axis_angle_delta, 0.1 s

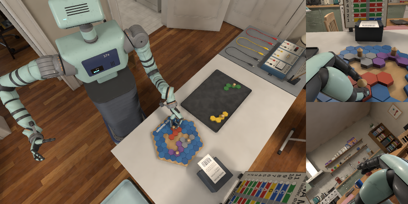R 336 -422 146, 58 80 13, 77 -59 22, 81, tips 13 -10 103, 18 89 104, 3 90 105. L 516 209 38, 41 -54 -73, -81 -59 -1, 4, tips 13 -27 104, 13 -49 106, 6 -38 54. Base. Camera 795 -47 930, -47 22 -85, 48 87 -4

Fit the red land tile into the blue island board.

right position: 0.0 0.0 0.0
left position: 0.0 0.0 -0.2; gripper: 0.0; thumb: 0.1 -0.7 -0.2; index: 0.1 0.7 -0.2; middle: 0.0 0.0 0.0
base: 0.0 0.0 0.0
